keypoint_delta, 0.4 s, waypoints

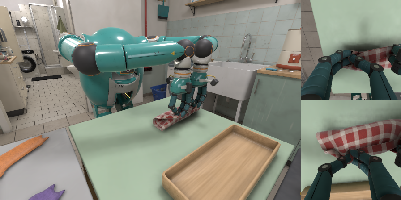R 115 261 504, 1 100 0, 83 -1 56, 0, tips 0 -6 143, 12 5 145, -12 6 146. L 202 258 586, -1 100 0, -83 -1 -55, 0, tips 0 5 143, 12 -7 145, -12 -8 145. Base. Camera 1118, 0 38 93, 100 -1 0

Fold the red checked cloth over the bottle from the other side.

R506490493484499484518499514t500488503i500513502m500511502 L506489492483499486517499516t500514503i500490502m500491502 B500500500
